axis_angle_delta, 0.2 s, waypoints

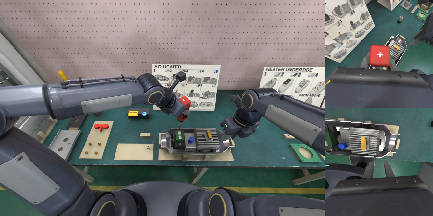R 311 -280 192, 0 0 -100, 16 -99 0, 30. L 399 -87 275, 34 -55 -76, -85 -53 1, 42. Base. Head 0 49. Camera 50 -1 678, 66 0 -75, 0 -100 0

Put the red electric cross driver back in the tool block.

right position: 0.0 0.0 0.0
left position: -0.1 0.0 2.0; rotation: 0.24 -0.81 -0.53 0.1; gripper: 3.2
base: 0.0 0.0 0.0
head: -0.1 0.0
